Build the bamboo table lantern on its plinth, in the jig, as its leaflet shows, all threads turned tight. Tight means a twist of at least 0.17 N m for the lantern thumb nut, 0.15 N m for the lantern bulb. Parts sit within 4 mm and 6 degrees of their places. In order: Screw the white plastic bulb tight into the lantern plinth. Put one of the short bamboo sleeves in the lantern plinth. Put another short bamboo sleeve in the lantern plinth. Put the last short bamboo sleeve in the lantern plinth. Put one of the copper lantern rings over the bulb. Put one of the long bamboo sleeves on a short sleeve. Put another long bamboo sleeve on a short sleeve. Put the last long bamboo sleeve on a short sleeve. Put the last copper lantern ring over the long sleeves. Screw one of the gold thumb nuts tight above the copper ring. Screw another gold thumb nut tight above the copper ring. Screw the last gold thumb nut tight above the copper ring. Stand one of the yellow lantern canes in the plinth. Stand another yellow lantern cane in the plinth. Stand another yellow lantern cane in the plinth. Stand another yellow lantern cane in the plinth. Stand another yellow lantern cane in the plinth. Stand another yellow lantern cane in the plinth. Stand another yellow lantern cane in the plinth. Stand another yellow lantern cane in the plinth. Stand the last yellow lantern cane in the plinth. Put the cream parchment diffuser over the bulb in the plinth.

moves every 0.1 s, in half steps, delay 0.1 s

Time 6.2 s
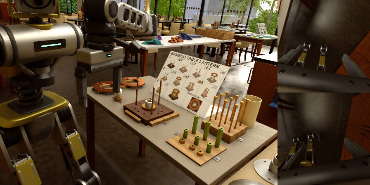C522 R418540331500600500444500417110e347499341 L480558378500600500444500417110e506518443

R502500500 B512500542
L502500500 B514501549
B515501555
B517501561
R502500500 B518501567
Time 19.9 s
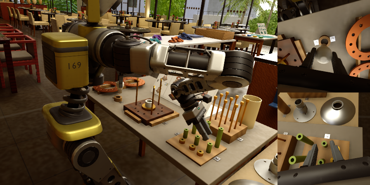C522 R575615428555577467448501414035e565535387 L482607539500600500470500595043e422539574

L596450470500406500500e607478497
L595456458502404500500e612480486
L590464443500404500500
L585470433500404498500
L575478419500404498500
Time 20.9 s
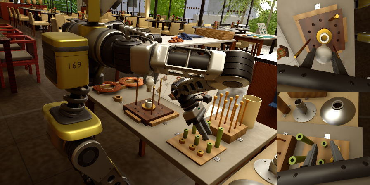C522 R575615428555577467448501414035e565535387 L520595507500600500405500470043e472536559

L500524498e500510500
hold
hold
L498514500
L498528500
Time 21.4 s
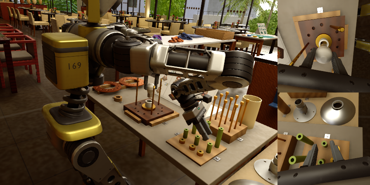C522 R575615428555577467448501414035e565535387 L521599506500600500406500467043e472538559

L500532500
L500528500
L498526500
L500522500
L500514500
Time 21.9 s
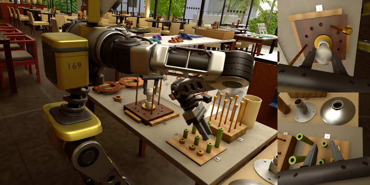C522 R575615428555577467448501414035e565535387 L520606506500600500405500467043e472541558

hold
hold
hold
L500498500500548500500
L500500500500598498500
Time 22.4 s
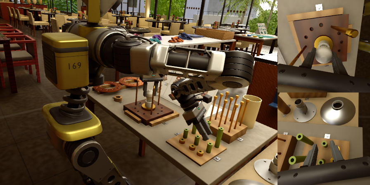C522 R575615428555577467448501414035e565535387 L520608506500600500404500471043e472542558

L500500500500618498500
L502500502500620498500
L502500500500620498500e504486496
L502498500500618498500
L502498500500620498500
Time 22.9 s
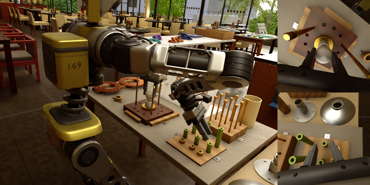C522 R575614428555577467448501414035e565535388 L520609506500600500429500571043e473539558

L502498500500620498500
L502498500500620498500
L502498500498620500500
L502498498500620500500
L502498498500618500500
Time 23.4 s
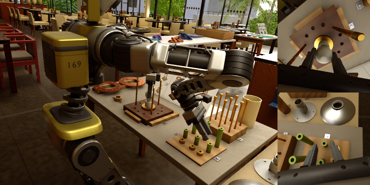C522 R575615428555577467448501414035e565535388 L520609506500600500532500595043e473538558

L502498498498620500500
L502498498498620500500
L502498498498620500500
L500498498500620500500
L500498498500620500500e504488498
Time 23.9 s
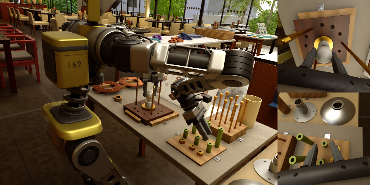C522 R575615428555577467448501414035e565535388 L520609506500600500597500525043e473538558

L500498498500620500500
L500498498500620500500
L500498498500620500500
L498498498500620500500
L498498498500620500500
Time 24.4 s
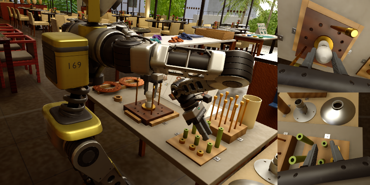C522 R575615428555577467448501414035e565535387 L521609506500600500566500425043e473536558

L498498500500620502500
L498498500500620502500
L498498500502618500500
L498498500500612500514e500490500
L498498500500572500500
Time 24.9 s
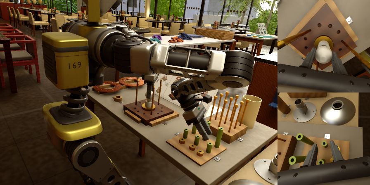C522 R575615428555577467448501414035e565535387 L521609506500600500463500407043e473536557

L500498500502526500500
hold
hold
hold
L498500502500454500500
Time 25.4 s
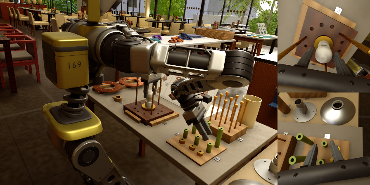C522 R575615428555577467448501414035e565535387 L520609506500600500436500424057e474535557

L500500500500406500500
L500500500500388500500
L500500500500388500500
L500500500500386500500
L500500500500386500500e500502502
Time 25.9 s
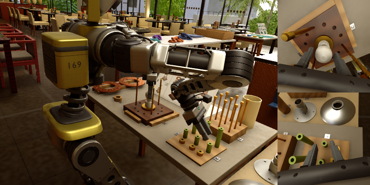C522 R575615428555577467448501414035e565535387 L520609506500600500515500401057e474536557

L500500500500386500500
L500500500500386500500
L500500500500386500500
L500500500500386500500e500498502
L500500500500388500500
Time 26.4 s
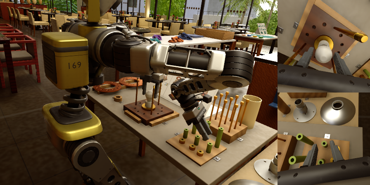C522 R575615428555577467448501414035e565535387 L520609506499600500593501464057e474537557

L500500500500388498500
R500500500 L500500500500386498500
L500500500500386500500
L500500500500386500500
L500500500500386500500
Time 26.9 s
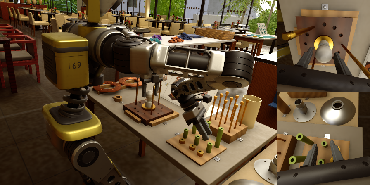C522 R575615428555577467448501414035e565535387 L520609506500600500584500555057e473538558

L500500500500388500500e500500500
L500500500500388500500
L500500500500386500500
L500502500500386500500
L500500500500386500500
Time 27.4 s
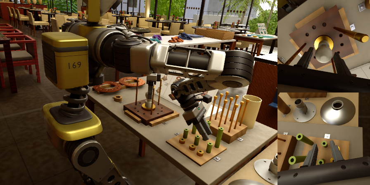C522 R575615428555577467448501414035e565535387 L520609506500600500494500600057e473539558

L500500500500386500500
L500500500500388500500
L500500500500388500500e500502500
L500500500500386500500
L500500500500386500500
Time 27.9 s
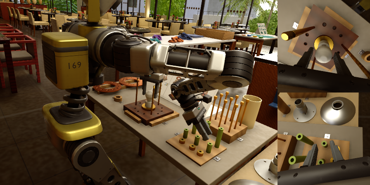C522 R575615428555577467448501414035e565535387 L520609506500600500406500535057e472541558

L500500500500386500500
L500500500500394500483
L500500500500434500500
L500500500500476500500
hold
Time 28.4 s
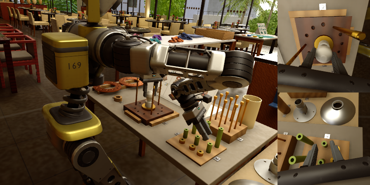C522 R575615428555577467448501414035e565535387 L520609506501600500410501456044e472543558

hold
L500500500500500500496
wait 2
L500500500500548500500
L500500500500594500500e502486500
L500500500500612500500
L500500500500612500500
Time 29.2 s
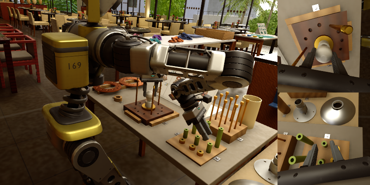C522 R575615428555577467448501414035e565535387 L520609506501600500401501487043e472542558

L500500500502614500500
L500500500502614500500
L500500500500614500500
L500500500500614500500
L500500500500614500500e504488496
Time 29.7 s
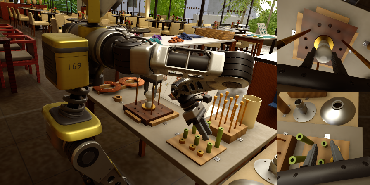C522 R575615428555577467448501414035e565536387 L520609506501600500439501579043e472541558

L500500500500614500500
L500500500502612500500
L500500500502612500500
L500500500500614500500
L500500500500614500500
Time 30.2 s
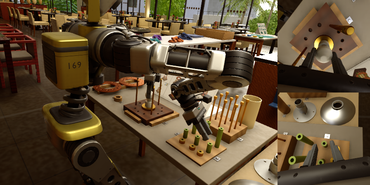C522 R575615428555577467448501414035e565535387 L520609506500600500548500588043e473539558

L500500500500614500500
L500500500500614500500
L500500500500614500500e504490496
L500500500500614500500
L500500500500614500500
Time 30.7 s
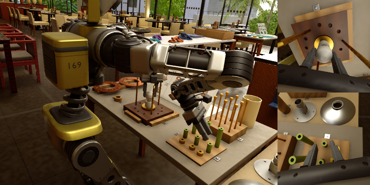C522 R575615428555577467448501414035e565535387 L520609506500600500600500502043e474537557

L500500500500614500500
L500500500500612500500
L500500500500612500500
L500500500500614500500
L500500500500614500500
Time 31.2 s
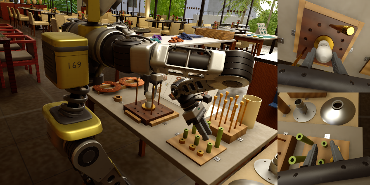C522 R575615428555577467448501414035e565535387 L520610506500600500552500415043e474536557

L500500500500614500500e500490500
L500500500500614500500
L500500500500614500500
L500500500500606500514
L500500500500568500500
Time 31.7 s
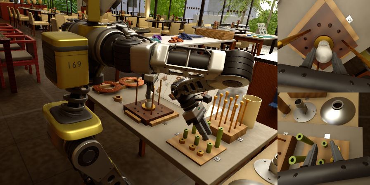C522 R575615428555577467448501414035e565535387 L520610506500600500461500408043e474535557

hold
hold
hold
hold
L500500500500454500500
L500500500500406500500
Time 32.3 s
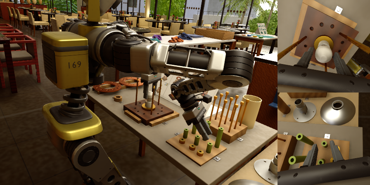C522 R575615428555577467448501414035e565535387 L520610506500600500438500421057e474535557

L500500500500388500500
L500500500500386500500e500502502
L502500500500386500500
L502500500500386500500
L500500500500386500500e502502500
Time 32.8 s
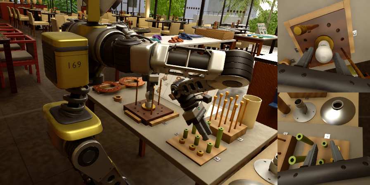C522 R575615428555577467448501414035e565535387 L520610506500600500526500403057e474536557

L500500500500386500500
L500500498500388500500
L500500500500388498500
L500500500500386498500
L500500500498386500500e498500502
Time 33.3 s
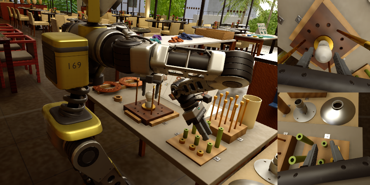C522 R575615428555577467448501414035e565535387 L521610506500600500597500474057e474537557

L500500500500386500500
L500500500500386500500
L500500500500386500500
L500500502500386500500
L500500500500388500500
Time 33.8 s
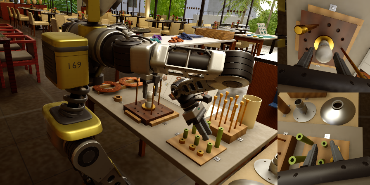C522 R575615428555577467448501414035e565535387 L521610506500600500562500578057e473539558

L500500500500388500500
L500500500500386500500
L500500500500386500500e500502500
L500500500500386500500
L500500498500386500500
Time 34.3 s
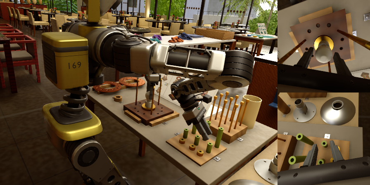C522 R575615428555577467448501414035e565535387 L520610506500600500463500593057e473540558

L500500500500386500500
L500500500500388500500
L500500500500388500500
L500500500500394500483e500502500
L500500500500432500500
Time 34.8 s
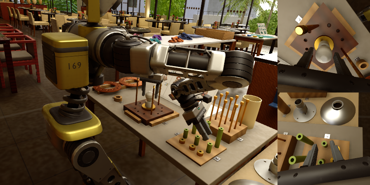C522 R575615428555577467448501414035e565535387 L521610506501600500401501515057e472543558

hold
L500500498500496500500
hold
L500500498500500500496
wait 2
L500500498500548500500
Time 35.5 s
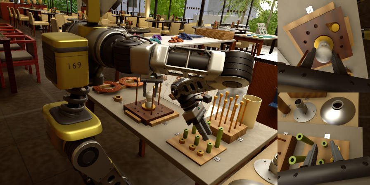C522 R575615428555577467448501414035e565535387 L520610506500600500400500494044e472542558

L500502498500594500500
L500502498500612502500
L500502498500612502500
L500502498500612500500
L500500498500612500500
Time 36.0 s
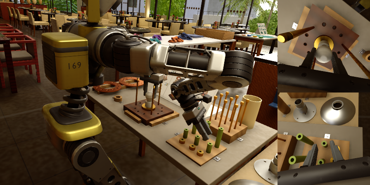C522 R575615428555577467448501414035e565535387 L521610506500600500430500571044e473541558

L500500500500614500500
L500500500500614500500e504490496
L500500500500612500500
L500500500500612500500
L500500500502612500500
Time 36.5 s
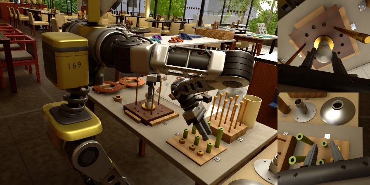C522 R575615428555577467448501414035e565535387 L521610506500600500516500599044e473540558

L500500500500612500500
L500500500500612500500
L500500500500614500500e504488496
L500500500500614500500
L500500500500612500500
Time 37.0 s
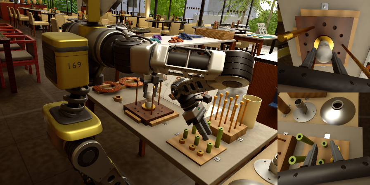C522 R575615428555577467448501414035e565535388 L520610506500600500597500526044e474537557

L500500500500612500500
L500500500500612500500
L500500500500612500500
R500502500 L500500500500612500500
R506518497e499518494 L500500500500614500500
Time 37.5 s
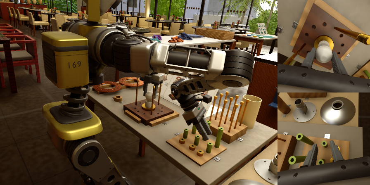C522 R575615428555577467448501414035e565535388 L520610506500600500578500438044e474537557

R513536493e497532492 L500500500500614500500e502490500
R515544490498500502500e495538491 L500500500500614500500
R515542492e497528492 L502500500500614500500
R511536493e498520498 L500502500500616500500
R508526497e500512500 L500502500500608500500
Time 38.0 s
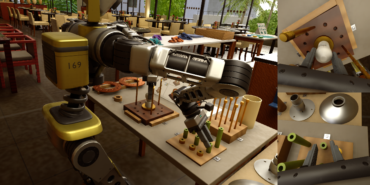C522 R579624426555577467448499414035e564543386 L520610506499600501477501403044e474535557

R504512498 L500500500498570500505
L500500500
hold
R500500500
hold
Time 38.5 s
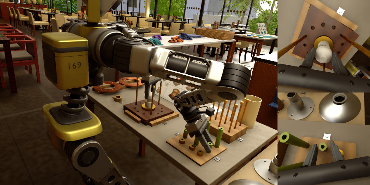C522 R579627425555577467448500414035e564543386 L520610506500600500441500420043e474535557

hold
R500500500500500500465 L500500500500502500514
hold
hold
hold
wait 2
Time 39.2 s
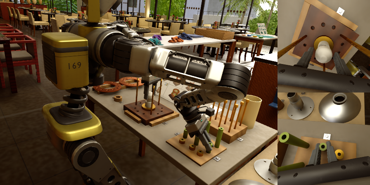C522 R579627425555577467449500414017e564543386 L521610506500600500440500420057e474535557

R500486500 L500486500
R500460500 L500464500
R495440508 L498440502500498500500
R490432521 L496424504500494500500
R481432542 L487416511500476500500
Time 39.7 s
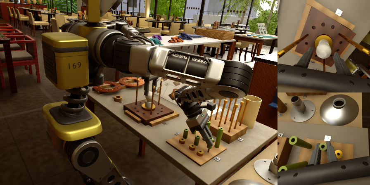C522 R579619426555577467449500414017e563541384 L520603506500600500440500420057e473531558

R471434563500504500500 L472414521500454500500
R462436578500506500500 L452424537500434500500
R457442586500506500500e523476603 L436442550500422500500e422460536
R457446588498506500500e516458616 L425464559500418502500e407470539
R458448590500506500500e504440619 L419484564500418502500
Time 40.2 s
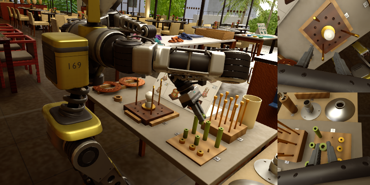C522 R570601445554577465445500416017e569533406 L509582515501600500490500401057e455518566

R456452592500506500500e489426622 L415500565500418502500
R456454590500506500500e474422618 L415512565500416500500
R456454590500504500500e458422612 L417520564500416502503
R456456592500504500500e449434603 L419526562500418502500
R456458594500506500500e446450595 L421530562502418502500
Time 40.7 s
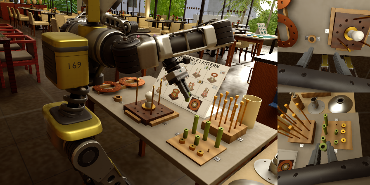C522 R558588470552576462441500419017e561513437 L486584532500600499562499422060e424522573

R454460594500506500500e438458588 L421536562502416500500
R454462594502506500500e439474582 L421538560500416500500
R454466596502504500500e434480577 L421542560500418500500
R456468596500504500500e428486577 L424544558500418502500
R454470596500504500500e428502575 L425548559500418502500
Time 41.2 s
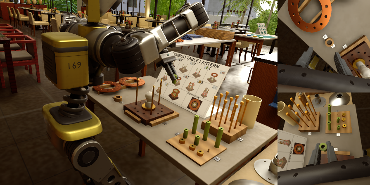C522 R545577495550577459437500422017e543506460 L465594548500600500599500488060e393534566

R456480590502504500500e437520566 L428552557500418500500
R463494581e442530558 L428556555502420500500
R474510558500502500500e453530543 L434560551502430500500
R487526529 L441562546500448500500
R499528508 L456558534500470500500
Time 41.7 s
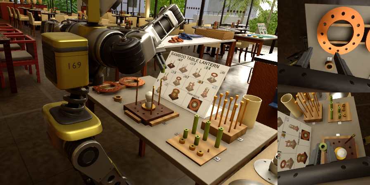C522 R535575515548577458434500425017e529513473 L446609563500600500583500555060e375541553

R502516500 L478550518502488500500
L493536505
L500516500500500500500
hold
hold
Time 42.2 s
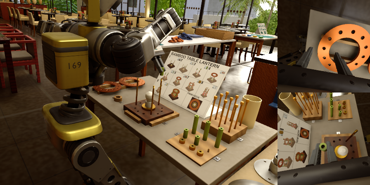C522 R536578516548577458434500424017e529514473 L442619566500600500578500563060e374541553

L500500500
R502508500
R502522498
R502530498
R500530500
R500538500
